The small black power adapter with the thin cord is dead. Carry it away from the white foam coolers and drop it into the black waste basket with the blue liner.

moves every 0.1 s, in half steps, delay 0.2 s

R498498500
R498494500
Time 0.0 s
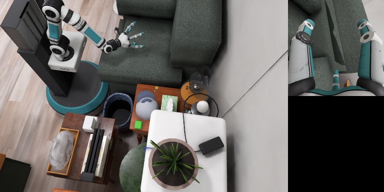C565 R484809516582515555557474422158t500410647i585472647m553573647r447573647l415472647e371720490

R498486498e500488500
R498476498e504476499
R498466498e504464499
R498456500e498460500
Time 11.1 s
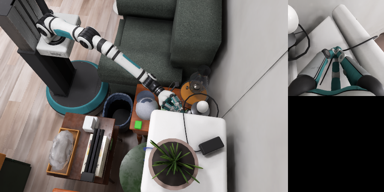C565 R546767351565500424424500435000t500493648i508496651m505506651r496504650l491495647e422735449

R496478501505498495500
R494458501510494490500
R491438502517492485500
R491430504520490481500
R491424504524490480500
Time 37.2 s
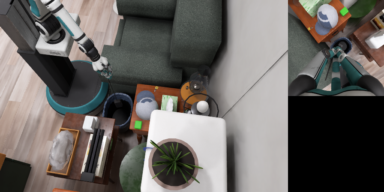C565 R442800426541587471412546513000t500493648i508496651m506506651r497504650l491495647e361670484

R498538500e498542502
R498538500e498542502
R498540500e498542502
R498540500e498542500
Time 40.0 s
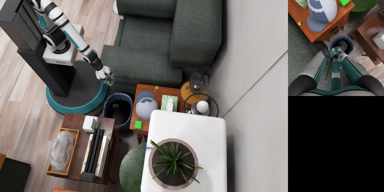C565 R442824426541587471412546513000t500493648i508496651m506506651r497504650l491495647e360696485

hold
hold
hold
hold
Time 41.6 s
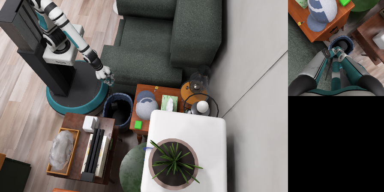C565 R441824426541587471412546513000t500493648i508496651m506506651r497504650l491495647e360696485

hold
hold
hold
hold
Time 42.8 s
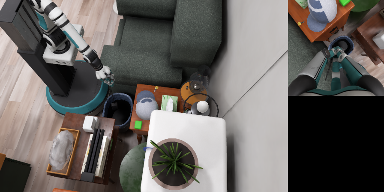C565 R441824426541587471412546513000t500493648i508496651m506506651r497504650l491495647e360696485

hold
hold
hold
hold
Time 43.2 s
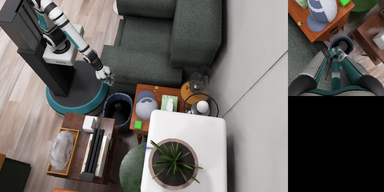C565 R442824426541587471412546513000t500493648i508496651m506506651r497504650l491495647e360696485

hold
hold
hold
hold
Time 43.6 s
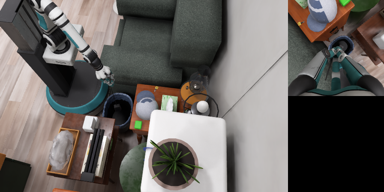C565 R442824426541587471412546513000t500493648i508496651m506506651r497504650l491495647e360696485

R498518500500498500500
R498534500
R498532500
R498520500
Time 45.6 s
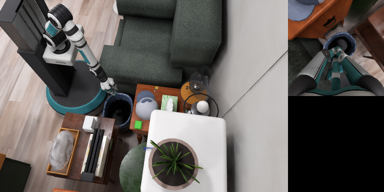C565 R442863424537589472410542511000t500493648i508496651m506506651r497504650l491495647e391712462

R500602490503502505500
R502594490503502505500
R502584492503502505500
R499570494
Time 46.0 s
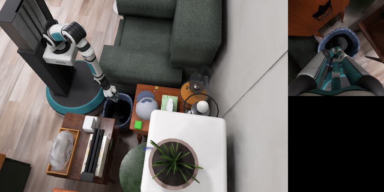C565 R443886421534591475408538512000t500493648i508496651m506506651r497504650l491495647e405730450

R499556496502500502500
R501548496502500502500
R501546496
R499552496502502502500
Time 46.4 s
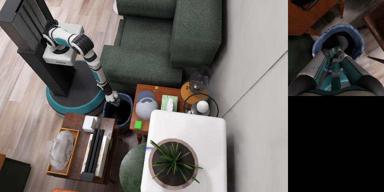C565 R443903420531592477407535513000t500493648i508496651m506506651r497504650l491495647e411745444

R499562496
R501578496502500502500
R501588496502500502500
R501594496502500502500
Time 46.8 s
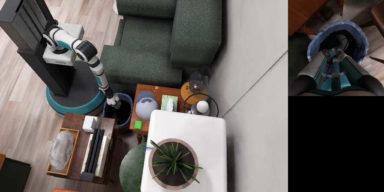C565 R443915419529593478407533515000t500493648i508496651m506506651r497504650l491495647e415756441

R501596496502500502500
R498598498
R498596500
R500590502
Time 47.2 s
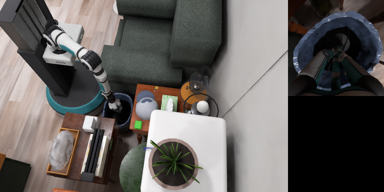C565 R444936418527594479406531515000t500493648i508496651m506506651r497504650l491495647e417776438

R500580502
R498566500
R498550500
R500534500
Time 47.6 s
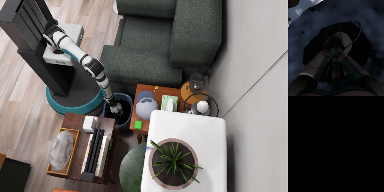C565 R443956418527594479406530515000t500493648i508496651m506506651r497504650l491495647e417796438

R500520502
hold
R500500500
hold
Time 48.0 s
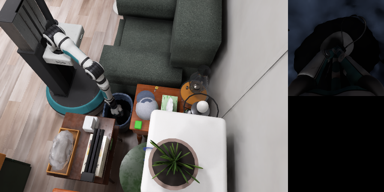C565 R443965418527594479406531515000t500493648i508496651m506506651r497504650l491495647e415805440

hold
Rt500526481i459514468m474465468r524468470l531513473
Rt500506493i478508484m486482484r512484486l513507487
Rt500482498i506499495m503506495r495508496l484497498
Rt500466500i532491496m519527496r479529497l472493500
Rt500468500i535491495m521530495r478533496l471495500
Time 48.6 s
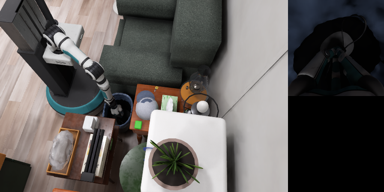C565 R443965418527594479406531515000t500492648i508496651m506507651r496504650l491495647e415805440

Rt500478500i532492496m520528496r480529498l476494501
Rt500493499i514496498m509512498r491512499l489497500
Ri503499501m502503501r498503501
hold
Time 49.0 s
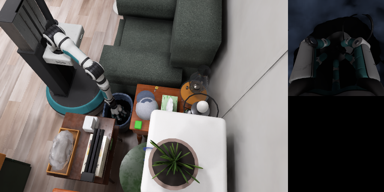C565 R443965418527594479406531515063t500460647i537488646m523532646r477532646l464488646e415805440

Rm499498501
hold
hold
hold
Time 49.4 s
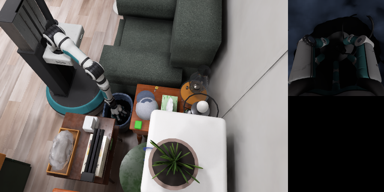C565 R443965418527594479406531515070t500458647i541487647m525535646r475535647l459487646e415805440

hold
hold
R502498500
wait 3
R497494504502500502500t500497500i503499500m501502500r498502500l497499500
R495490505505500505500t500493500i506498500m504505500r496505500l494498500
R495486507506498509500t500490500i509497500m505508500r494508500l491497500
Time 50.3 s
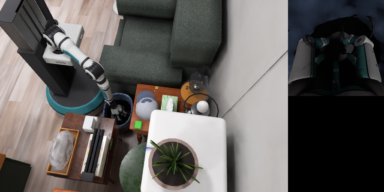C565 R444965418527594479406530515070t500458647i541487647m525535646r475535647l459487646e416805440

R494482509508498512500t500489500i511497500m507509500r493509500l490496500
R496478511508498510500t500489500i511496500m507509500r493509500l489496500
R494476511508500510500t500489500i511496500m507510500r493509500l488496500
R492472509508500510500t500492500i509497500m505507500r495507500
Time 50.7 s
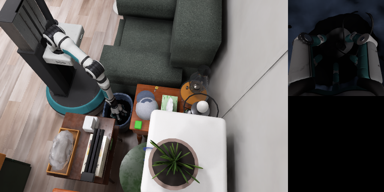C565 R442962420521597485404523516091t500446647i550484647m531543646r469543647l450484646e417802440

R495466507506498509500t500495500r497505500
R495460507505500507500
R497454506503500505500m501501500
R497444504
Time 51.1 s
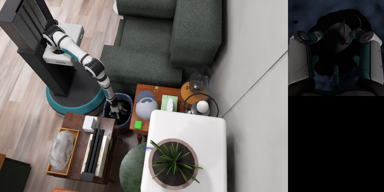C565 R441956422514598490403516516110t500437647i560480647m537551646r463551647l440480646e418795439

R500432502
R500420500500500498500
R500410500498500498500
R498400500497500495500
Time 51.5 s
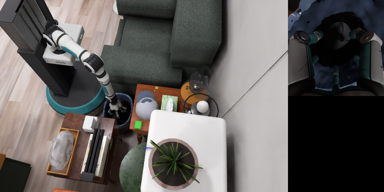C565 R440943423513599490402515516111t500436647i561480647m537551647r463551647l440480646e419783439

R498394502495500493500
R498390500494500491500
R500390500492500490500
R500390502492500490500
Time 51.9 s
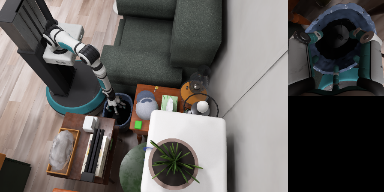C565 R440921423518598487403520516111t500436647i561480647m537551647r463551647l440480646e416762440

R500390502492500488500
R498396500492500488500
R498408500494500491500
R500424500494500491500
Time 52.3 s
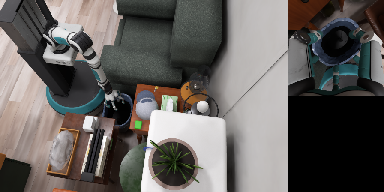C565 R441897423526595481405529514111t500436647i561480647m537551647r463551647l440480646e410740446

R500440500493500493500
R498466500497500495500
R498488500
hold
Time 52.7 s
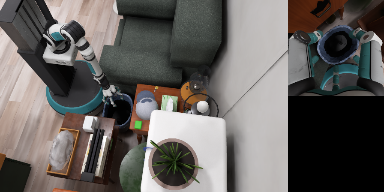C565 R441882423531592477407535512111t500436647i561480647m537551647r463551647l440480646e402726452

hold
hold
hold
hold
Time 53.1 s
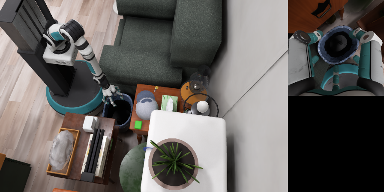C565 R440882423532592477407535513111t500436647i561480647m537551647r463551647l440480646e401725452

hold
hold
hold
hold
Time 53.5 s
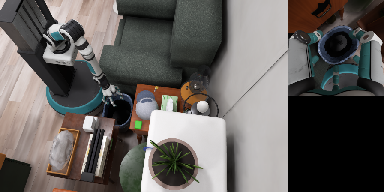C565 R440882423532592477407535513111t500436647i561480647m537551647r463551647l440480646e401725452

done
